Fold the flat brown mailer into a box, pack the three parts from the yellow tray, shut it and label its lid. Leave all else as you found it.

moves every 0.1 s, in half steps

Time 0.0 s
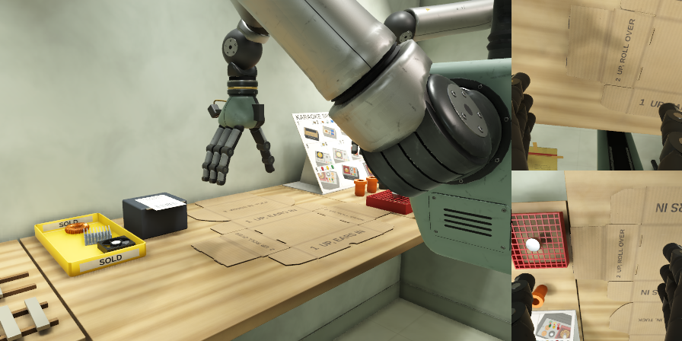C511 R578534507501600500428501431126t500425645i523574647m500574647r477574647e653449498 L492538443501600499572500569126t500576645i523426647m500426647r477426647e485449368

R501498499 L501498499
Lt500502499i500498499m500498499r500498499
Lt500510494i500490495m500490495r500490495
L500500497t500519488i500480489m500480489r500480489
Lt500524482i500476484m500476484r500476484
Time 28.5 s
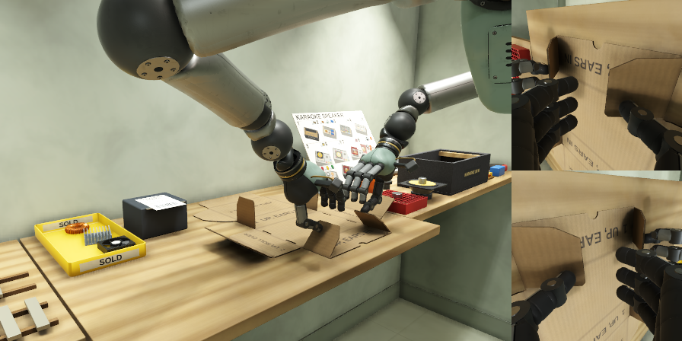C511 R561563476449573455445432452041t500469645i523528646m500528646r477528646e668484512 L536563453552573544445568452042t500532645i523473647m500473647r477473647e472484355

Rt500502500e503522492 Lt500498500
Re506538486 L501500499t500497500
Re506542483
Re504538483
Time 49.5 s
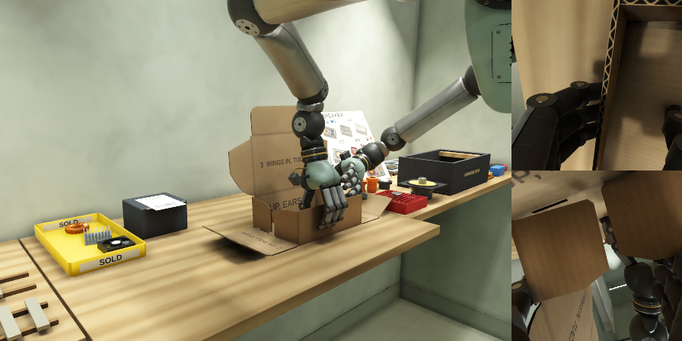C511 R546562507430529434560474425118t500431645i523571645m500567647r477567647e648488514 L540573463520596479437529572060t500581642i523504639m500504639r477504639e499463422

Ri500494502
R506524495i500493503
R506522495t500504501i500492503 Lt500492504i500504498m500504498r500504498
R506518495i500491503 Lt500501500i500501500m500501500r500501500
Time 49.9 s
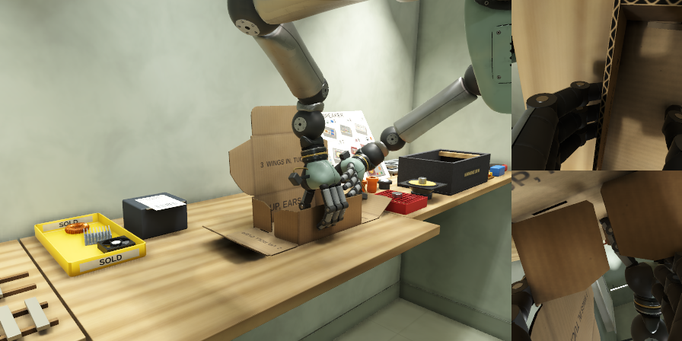C511 R546562507431529434560473425117t500432645i523571645m500567647r477567647e648488514 L540573463520596479437529572060t500582642i523504639m500504639r477504639e499463422

R506516495i500490503 L501506489i500499500m500499500r500499500
Ri500490503 L501482489t500501500
R504516496i500490503 L502450490i500498500m500498500r500498500
Rt500503500i500489503 L505416490t500500499i500496501m500496501r500496501
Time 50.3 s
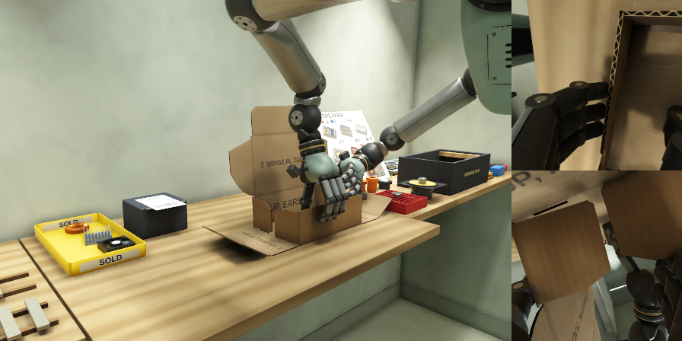C511 R546562507431529434560473425117t500433645i523571645m500567647r477567647e649487514 L540566462523594473439535571063t500583641i523503639m500503639r477502639e499461422

L505392490t500501499i500484505m500484505r500485505
R506516495505502506500i500487503 L503386492t500504497i500477506m500477506r500478506
L502412496t500507495i500471506m500471506r500471505e500438492
Rt500503501i500487504 L501456499t500510493i500470504m500470504r500471503e508460500
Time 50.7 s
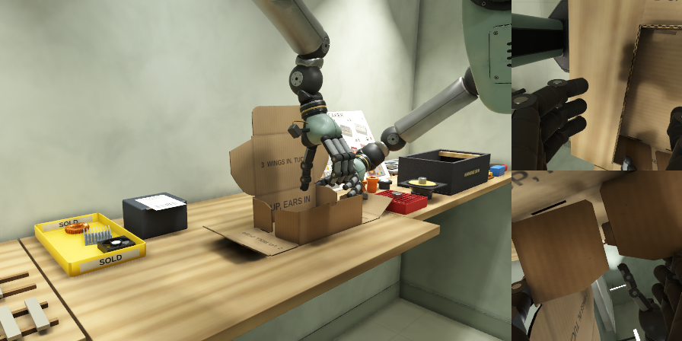C511 R547562506431529434560473425117t500432645i523569646m500567647r477567647e649487514 L541546461524593472439537570092t500587638i523478645m500478645r477478646e496447419

R503516497 Lt500510491i500471502m500471502r500470501e507490505
Rt500503501i500487504 Lt500512491i500472501m500472501r500472501
Lt500512489i500474500m500474500r500474500
Ri500486504 Lt500508493i500479500m500476500r500479500
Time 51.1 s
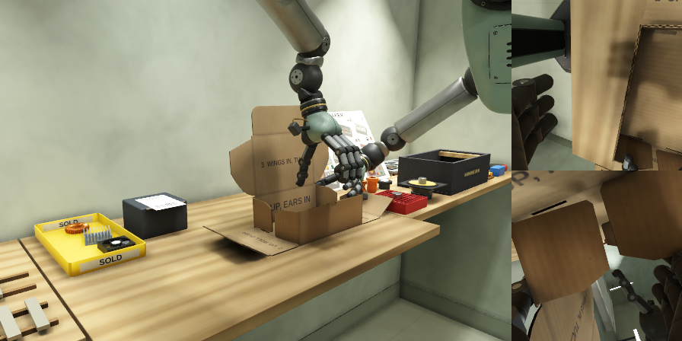C511 R547562506431529434560473425118t500432645i523569646m500567647r477567647e649487514 L541546461524593472439537570126t500600628i523445647m500444647r477445647e497446419

Ri500485504 Lt500506494i500477498m500481499r500480499
Rt500502501 L499502499t500504496i500481497m500485498r500484498
Ri500485504 Lm500488497r500486497
Ri500484504
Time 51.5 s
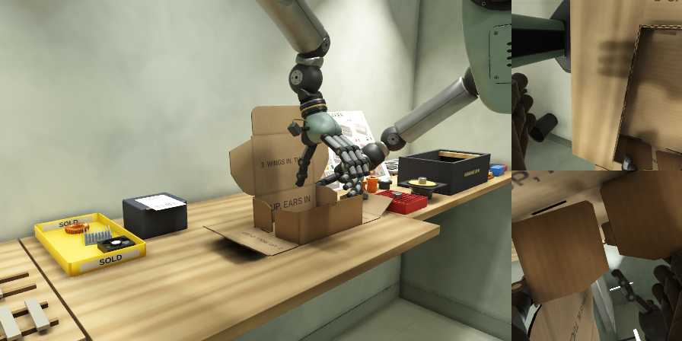C511 R547562506431529434560473425118t500431645i523569646m500567647r477567647e649487514 L541546461524593472439537570126t500599629i523424645m500425645r477425645e497446419

Rt500503501
Li500499500
Ri500483504 L492500494500494500500t500489508m500500501
L451498479500470500500t500488510i500504502m500504502r500503502
